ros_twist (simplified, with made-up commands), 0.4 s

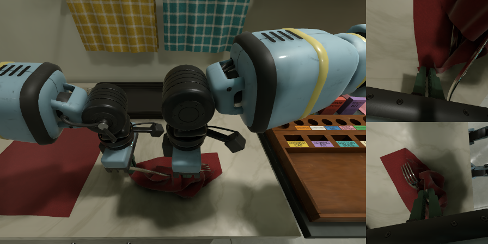R 409 -9 866, 0 -2 -100, -100 3 0, 8. L 445 144 814, 0 2 -100, -100 0 0, 7. Base. Head 0 45. Camera 227 0 1206, 71 0 -71, 0 -100 0

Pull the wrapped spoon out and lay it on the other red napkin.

right_twist: {linear: {x: 0.000, y: 0.000, z: 0.000}, angular: {x: 0.00, y: 0.00, z: 0.00}}
right_gripper: {position: 0.005}
left_twist: {linear: {x: 0.000, y: 0.000, z: 0.000}, angular: {x: 0.00, y: 0.00, z: 0.00}}
left_gripper: {position: 0.009}
cmd_vel: {linear: {x: 0.000, y: 0.000}, angular: {z: 0.000}}
head: {pan: 0.00, tilt: 0.00}
